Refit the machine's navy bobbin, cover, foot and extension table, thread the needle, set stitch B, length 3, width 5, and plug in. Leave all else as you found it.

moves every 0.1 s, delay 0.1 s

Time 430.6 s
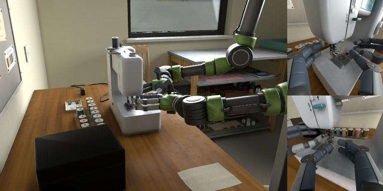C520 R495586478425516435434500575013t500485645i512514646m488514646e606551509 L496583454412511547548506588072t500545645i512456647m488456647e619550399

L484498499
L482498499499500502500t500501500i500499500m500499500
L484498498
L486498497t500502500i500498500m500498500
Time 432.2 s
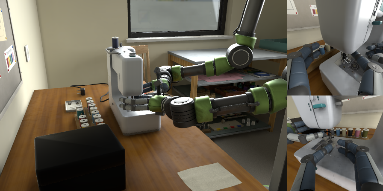C520 R495586478425516435434500575013t500485645i512514646m488514646e606551509 L486581449412507547547511587081t500550646i512452647m488452647e609548399

L501497493499500502500t500501500
L501497493498500502500t500503500i500497500m500497500
L501496494499500502500
L500495494499501502500t500504500i500496500m500496500
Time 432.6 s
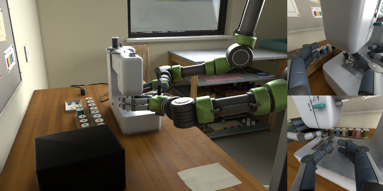C520 R495586478425516435434500575013t500485645i512514646m488514646e606551509 L486580447412506547547513587084t500552646i512450647m488450647e610548399

L499495495499501502500
L498495495499502502500
hold
hold
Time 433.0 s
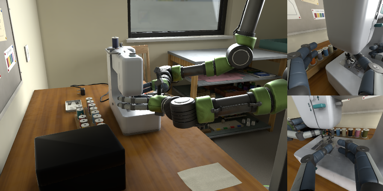C520 R495586478425516435434500575013t500485645i512514646m488514646e606551509 L486578445412505548548515586091t500555646i512447647m488447647e609548398

L500498499500500501500
L501499500
L501499500
hold
hold
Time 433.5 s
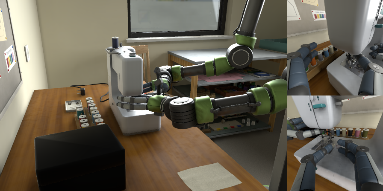C520 R495586478425516435434500575013t500485645i512514646m488514646e606551509 L486578445413504548548516586092t500555646i512446647m488446647e609548398

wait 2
L499498499499503500500t500502500i500497500m500497500
L496498499498506501500t500504500i500495500m500495500
L494497498498508501500
L493497499497509501500t500504500i500496499m500496499
L493497499497509501500
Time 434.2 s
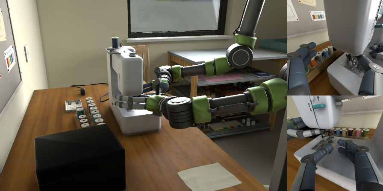C520 R495586478425516435434500575013t500485645i512514646m488514646e606551509 L485578445415504552552517584099t500558646i512443647m488443647e606547398

L493497499497509501500t500504500i500496500m500496500
L493496499497509501500i500497500m500497500
L493497499497509501500t500504500i500496500m500496500
L493496500497509501500
